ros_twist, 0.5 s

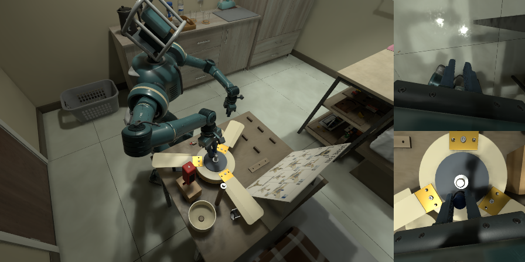R 372 -319 883, 23 -16 -96, -57 -82 0, 22. L 461 171 678, 0 1 -100, 34 -94 -1, 18. Base. Camera 341 -801 1607, -7 64 -77, 99 15 4

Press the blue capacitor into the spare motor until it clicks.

right_twist: {linear: {x: 0.000, y: 0.000, z: 0.008}, angular: {x: 0.00, y: 0.00, z: 0.00}}
right_gripper: {position: 0.000}
left_twist: {linear: {x: 0.000, y: 0.000, z: 0.000}, angular: {x: 0.00, y: 0.00, z: 0.00}}
left_gripper: {position: 0.018}
cmd_vel: {linear: {x: 0.000, y: 0.000}, angular: {z: 0.000}}
